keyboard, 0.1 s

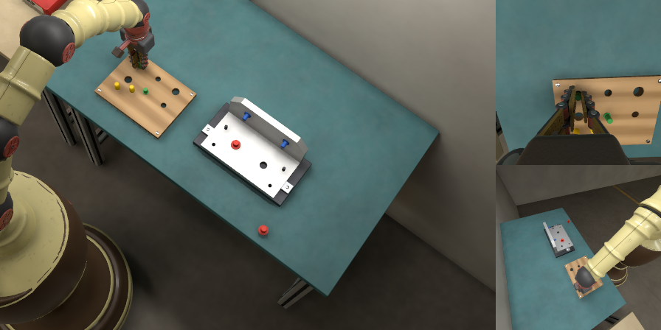R -161 1742 948, 0 100 0, 81 0 -59, 11. Base. Camera 1783, 9 94 33, 100 -10 0

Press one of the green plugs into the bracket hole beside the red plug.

> x11
